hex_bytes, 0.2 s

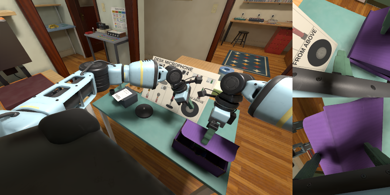R 243 406 243, -20 95 -25, 57 32 75, 107. L 231 428 405, 57 81 -14, -37 11 -92, 0. Base. Head 37 42. Camera 1380, 0 67 74, 100 0 0

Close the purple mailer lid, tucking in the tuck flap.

80080080080080080007D88D83C8FB6B07248D9FFF800800800800800
